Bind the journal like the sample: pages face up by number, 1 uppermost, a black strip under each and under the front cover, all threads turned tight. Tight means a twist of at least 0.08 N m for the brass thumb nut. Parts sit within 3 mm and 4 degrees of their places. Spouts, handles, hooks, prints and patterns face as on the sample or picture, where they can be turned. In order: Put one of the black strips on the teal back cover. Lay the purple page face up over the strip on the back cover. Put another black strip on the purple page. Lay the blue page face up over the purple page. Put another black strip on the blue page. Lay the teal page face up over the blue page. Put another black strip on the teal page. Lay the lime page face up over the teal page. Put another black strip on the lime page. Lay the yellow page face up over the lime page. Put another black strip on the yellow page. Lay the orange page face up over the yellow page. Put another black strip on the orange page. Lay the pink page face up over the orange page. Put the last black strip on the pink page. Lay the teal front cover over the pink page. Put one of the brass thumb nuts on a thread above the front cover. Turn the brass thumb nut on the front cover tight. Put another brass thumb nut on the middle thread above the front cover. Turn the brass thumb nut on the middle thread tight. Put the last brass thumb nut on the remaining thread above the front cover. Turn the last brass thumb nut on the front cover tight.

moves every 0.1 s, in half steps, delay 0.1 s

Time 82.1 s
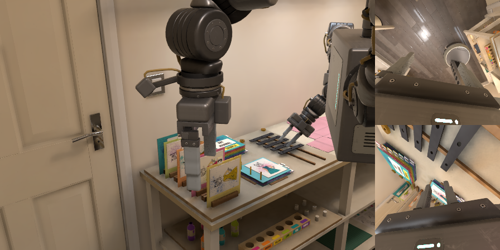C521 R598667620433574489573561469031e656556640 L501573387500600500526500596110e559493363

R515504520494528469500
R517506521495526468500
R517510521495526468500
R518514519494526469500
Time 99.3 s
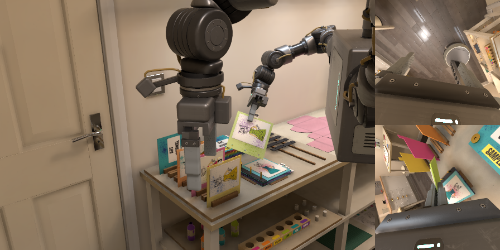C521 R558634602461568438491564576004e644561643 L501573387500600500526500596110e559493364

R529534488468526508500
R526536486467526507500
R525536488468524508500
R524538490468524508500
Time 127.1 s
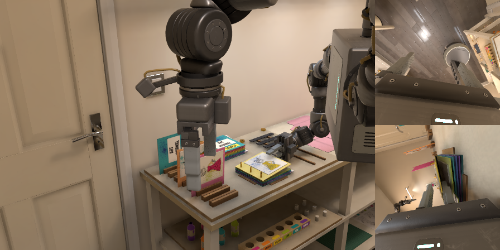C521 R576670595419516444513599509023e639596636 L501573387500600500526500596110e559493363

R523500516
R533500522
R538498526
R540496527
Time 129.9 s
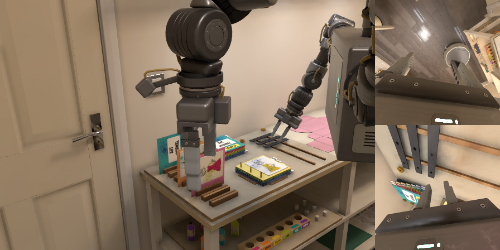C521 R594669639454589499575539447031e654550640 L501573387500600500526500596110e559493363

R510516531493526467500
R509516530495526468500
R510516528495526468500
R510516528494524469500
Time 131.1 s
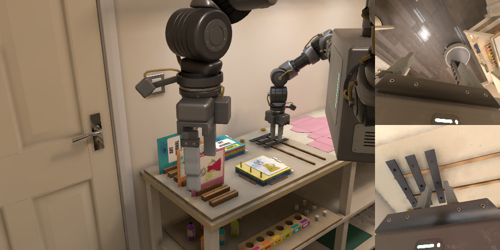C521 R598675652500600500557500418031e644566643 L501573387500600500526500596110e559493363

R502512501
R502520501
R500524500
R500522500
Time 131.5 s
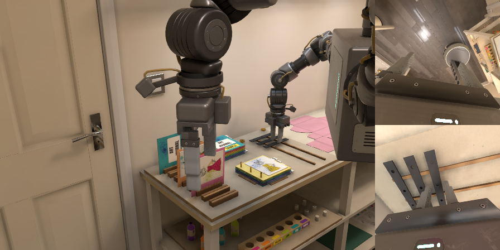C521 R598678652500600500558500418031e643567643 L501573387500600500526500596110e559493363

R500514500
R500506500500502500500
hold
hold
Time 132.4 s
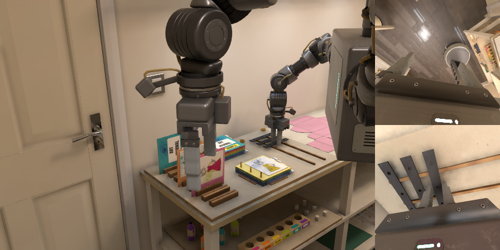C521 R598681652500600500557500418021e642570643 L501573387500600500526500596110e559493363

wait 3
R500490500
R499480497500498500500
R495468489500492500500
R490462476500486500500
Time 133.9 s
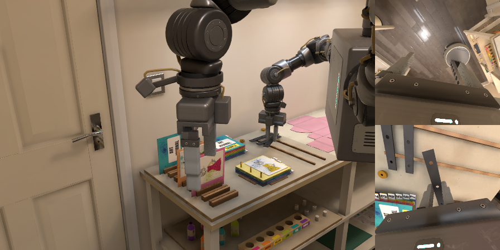C521 R587667631502600503588500452021e638571643 L501573387500600500526500596110e559493363

R465496433501460496500e440536496
R464500432502460497500e430526496
R464502432502460497500e424520495
R465502431502460497500e417518490
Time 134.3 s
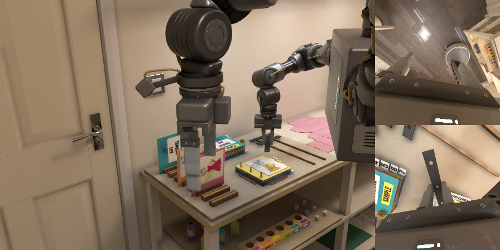C521 R579666617503600505598498479021e626579642 L501573387500600500526500596110e559493363

R465502431502458497500e411510489
R465502431501458498500e407502484
R465502433501460496500e404498479
R464502432501460496500e400494474
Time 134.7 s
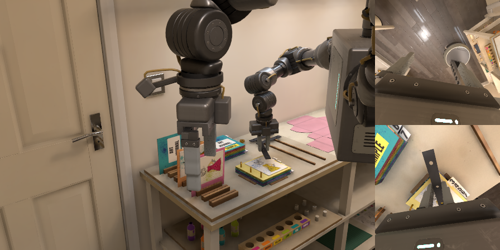C521 R572667603503600507600496508021e608581640 L501573387500600500526500596110e559493363

R464502432502460497500e397492467
R464502432501460498500e396488457
R467502434501462498500e403486454
R468502440501464498500e409478453
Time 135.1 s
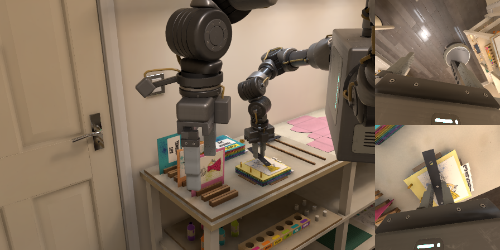C521 R565667589503600510593494536021e587579633 L501573387500600500526500596110e559493363

R475500452501470498500e424474459
R482500466501478498500e443476466
R491500482e467482480
R496500492498496499500e485488490
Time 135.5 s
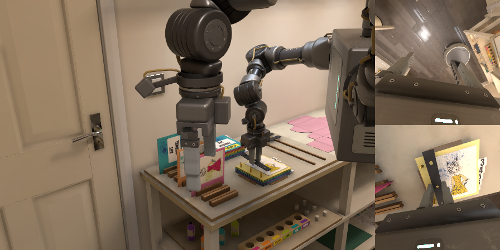C521 R559667578502599511583492555021e571575624 L501573387500600500526500596110e559493363

Re495490497
hold
hold
hold
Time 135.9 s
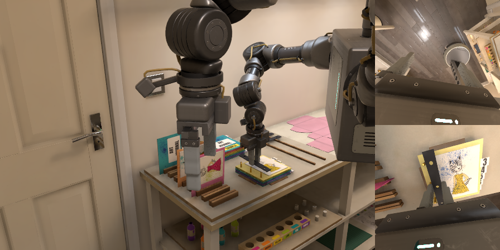C521 R559667578502599511582492557021e569573623 L501573387500600500526500596110e559493363

R493500496
R488500489502500501500e482496488
R483502486e475494480
R481502485
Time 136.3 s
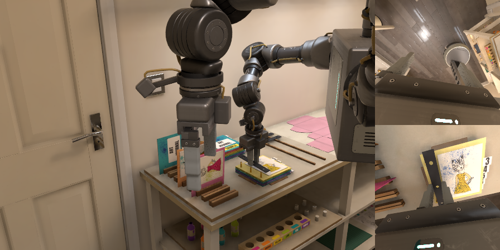C521 R557668576502599511582492557021e567573622 L501573387500600500526500596110e559493363

R487502491
R495502497
R500506500
R502510501
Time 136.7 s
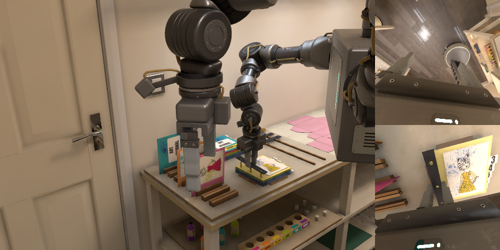C521 R555668574502599511582492557021e564572619 L501573387500600500526500596110e559493363

R501514503
R500518500
R501520498493500500500
R500522500486500503500
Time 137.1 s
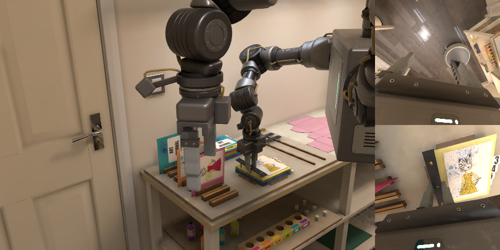C521 R555671574502599511582492557021e564574619 L501573387500600500526500596110e559493363

R502520501483500503500
R502518501486500503500
R500510500
R498504499496500502500
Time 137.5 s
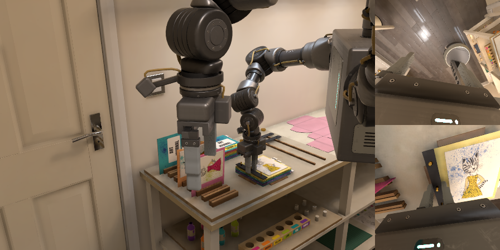C521 R555675575500600501582499557021e572577624 L501573387500600500526500596110e559493363

R498500499
hold
hold
hold
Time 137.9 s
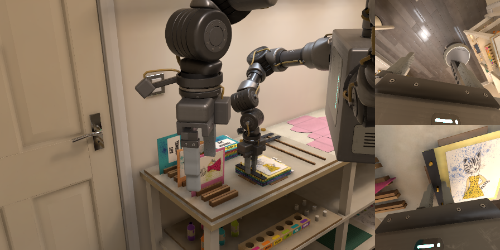C521 R555676574500600500582500557021e573578625 L501573387500600500526500596110e559493363

R501500503501500498510
R500500500501500498507
hold
hold
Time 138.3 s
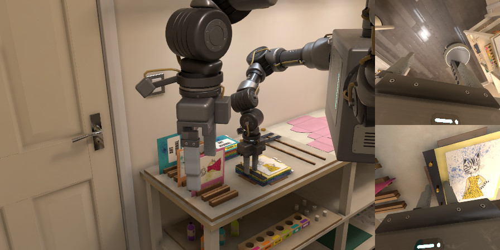C521 R555676575500600501582500557028e573578625 L501573387500600500526500596110e559493363

R502494501
R502482501
R494464501500496500500
R487448498500490500500
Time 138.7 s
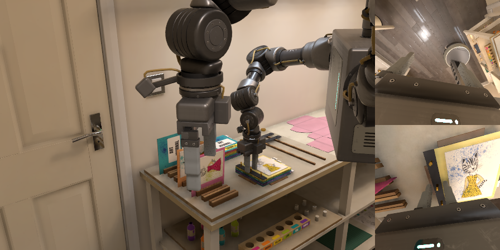C521 R555673575500600501582500557028e573577625 L501573387500600500526500596110e559493363

R473436497500480500500
R462434496500470500500
R453436498500462500500e478446490
R451438498500460500500e472430484
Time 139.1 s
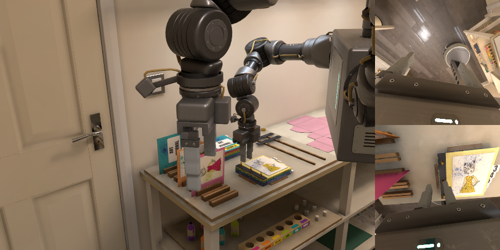C521 R549661574500600501571500570028e570568625 L501573387500600500526500596110e559493363

R449436497500458500500e473424482
R450436495500458500500e477434480
R450438495500458500500
R452438496500460500500
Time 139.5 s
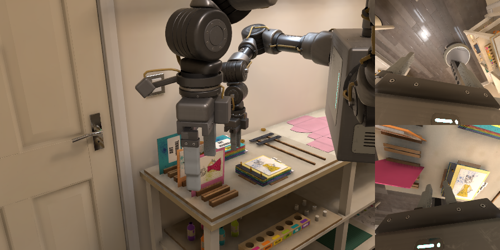C521 R538647573500600500547500588028e565554622 L501573387500600500526500596110e559493363

R449442497500460500500e482448476
R447448496500460500500e482440473
R446460498500460500500e480450469
R446472498500460500500
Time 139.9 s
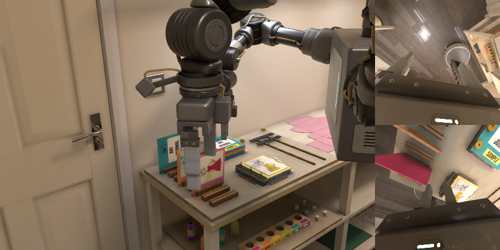C521 R528636573499600500520500598028e562543617 L501573387500600500526500596110e559493363

R445484496500458500500
R443494495500458500500
R442500497500460500500
R442500497500460500500
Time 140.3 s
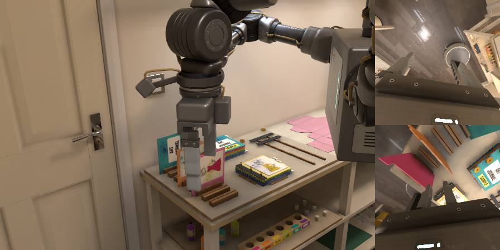C521 R516633572500600500491500600028e557539611 L501573387500600500526500596110e559493363

R443498495500458500500
R443498495500458500500
R445500496500460500500
R446504498500462500500
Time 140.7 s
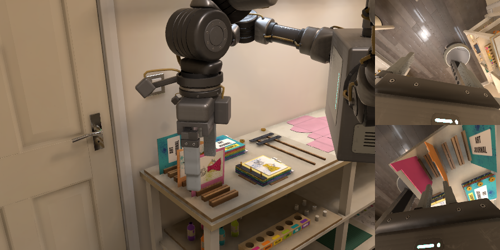C521 R504633571501600500463500593028e551539604 L501573387500600500526500596110e559493363

R453508498501468503500
R466514497501476503500
R481518499500486500500
R492518502500494500500
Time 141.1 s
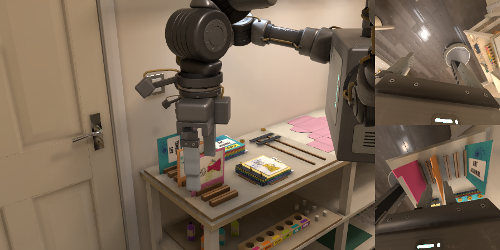C521 R496635571500600500444500583028e546540597 L501573387500600500526500596110e559493363

R497512501
hold
hold
hold
R500508500
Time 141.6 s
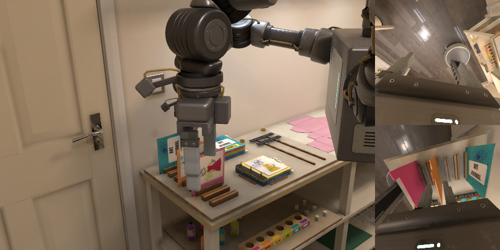C521 R495637571500600500443500582028e545542595 L501573387500600500526500596110e559493363

R500520500
R502540501
R502552501
R503554499
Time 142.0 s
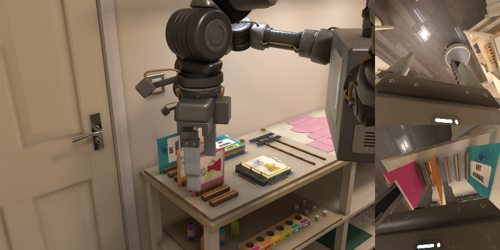C521 R495643571500600500443500582028e545544595 L501573387500600500526500596110e559493363

R500542500
R500524500
R500510500
hold
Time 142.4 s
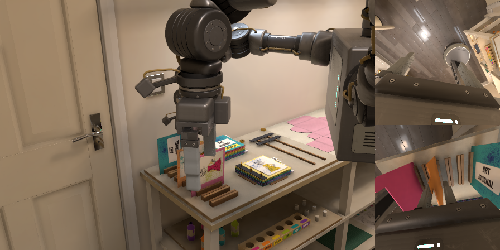C521 R495650571500600500443500582028e544551594 L501573387500600500526500596110e559493363

hold
R500500500500500500472
hold
hold
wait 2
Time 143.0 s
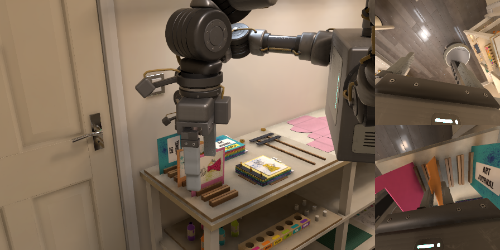C521 R495650571500600500443500582012e544551594 L501573387500600500526500596110e559493363

hold
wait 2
R502488501
R502476501
R500454500
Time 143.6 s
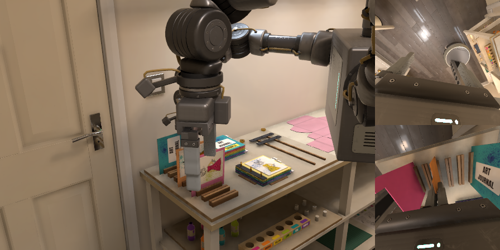C521 R495650571500600500443500582004e544550595 L501573387500600500526500596110e559493363

R502438501
R507426504
R518424510
R537428525
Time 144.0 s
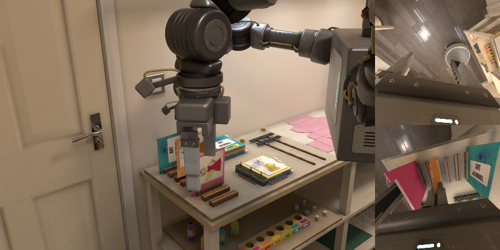C521 R496638571500600500443500582004e546543596 L501573387500600500526500596110e559493363

R559438542
R577456554
R588472562
R595486566
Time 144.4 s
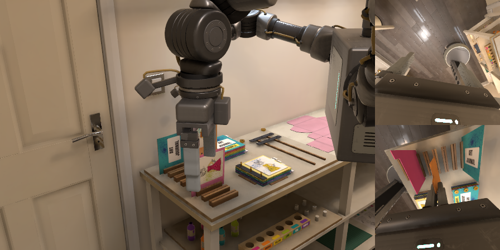C521 R506626578500600500443500582004e556533607 L501573387500600500526500596110e559493363

R595496566
R592502560497502501500
R585504550493506500500
R574510533484512502500e590516560
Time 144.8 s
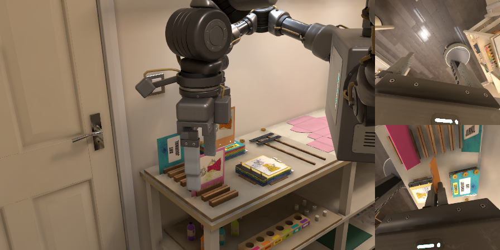C521 R525624591499600499443500582004e573533624 L501573387500600500526500596110e559493363

R564514519478516504500
R553516507474520507500
R546516500469524506500
R542516495467524507500
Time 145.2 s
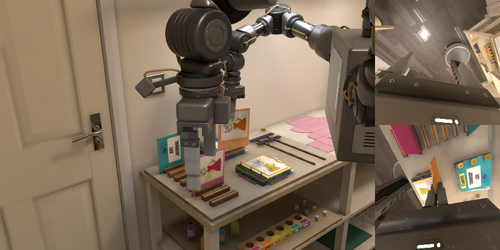C521 R539627596495599486452510587004e592538636 L501573387500600500526500596110e559493363

R542516495467524507500
R543516497468524508500
R544516496468526508500
R544516496468526508500
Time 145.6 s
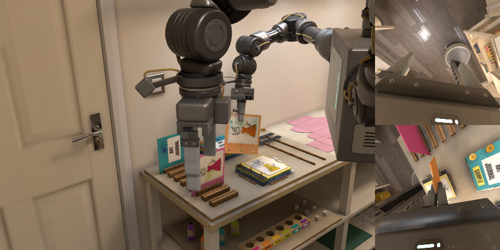C521 R548630595486593465467529590004e612547643 L501573387500600500526500596110e559493363

R543516497468524508500
R543516497468524508500
R543516497468524508500
R540514498468524508500
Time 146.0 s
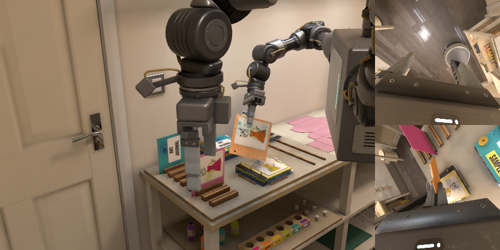C521 R557633595474582449481547586004e633556644 L501573387500600500526500596110e559493363

R539516500468524508500
R534520499468526508500
R530524498467526507500
R523528498467524507500
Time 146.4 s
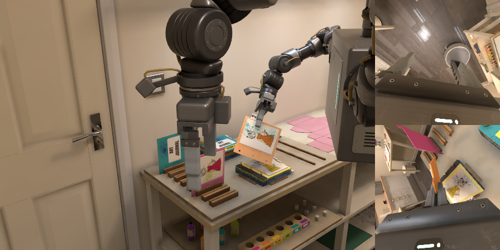C521 R564637594460567438492565576004e650561642 L501573387500600500526500596110e559493363

R518530498468524508500e516500498
R517532500468526508500e499498502
R517532500468526508500e484502506
R516532501467526509500
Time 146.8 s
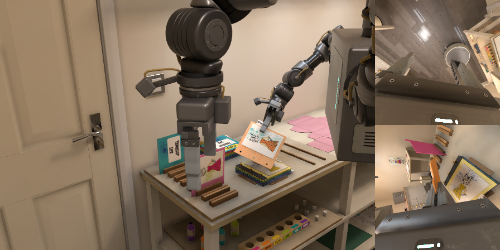C521 R569643594445550433501581559004e654562641 L501573387500600500526500596110e559493363

R516532501467526509500
R515532503470526509500e454544508 Le502500501
R515532503470524509500e458562501
R518534502467526509500e463582494
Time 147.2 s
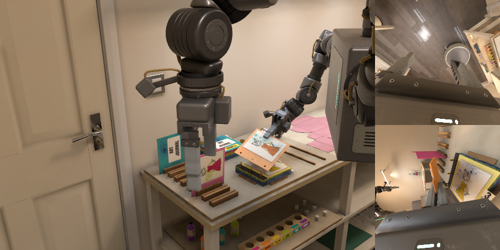C521 R572650594432532434505592540004e646566642 L501573387500600500526500596110e559493363

R522534500467526509500e467592488
R516532501474520507500e482582483
R509532501483514503500
R504530501492508502500
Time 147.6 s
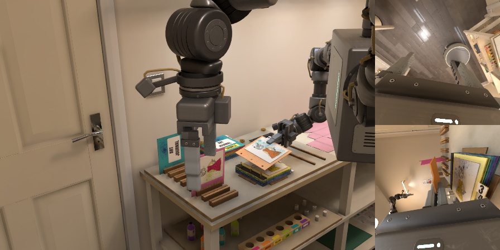C521 R576657595420515441505598519004e640583640 L501573387500600500526500596110e559493363

R500524500
R498514499
R500508500
hold
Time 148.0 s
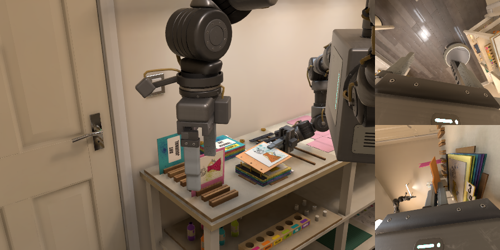C521 R576662595418512444504599515004e639590638 L501573387500600500526500596110e559493364

R500500500
hold
hold
R500502500499500502500
R498504499
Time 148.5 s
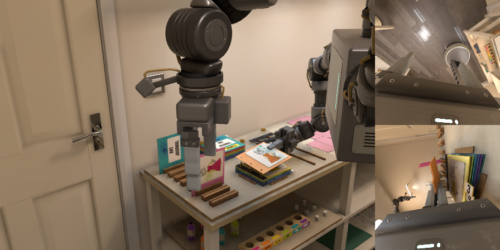C521 R576662595418512444504599515004e639590638 L501573387500600500526500596110e559493364

R498506499499500502500
R498508499
R501510498
R500512500
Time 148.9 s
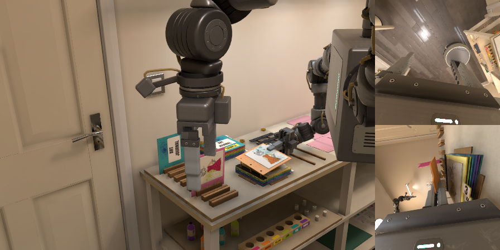C521 R576664595418511444503599514004e638593637 L501573387500600500526500596110e559493364

R500516500498500499500
R500518500497500498500e506514492
R500520500493500493500
R499518502491502489500
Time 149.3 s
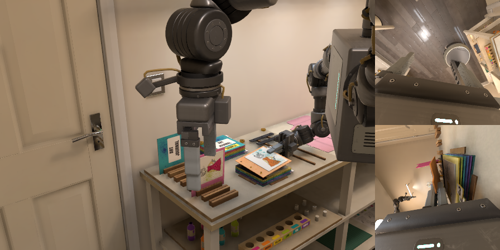C521 R576667595418511443505599513004e638596636 L501573387500600500526500596110e559493364

R499514502492502490500
R499508502496500492500
hold
hold
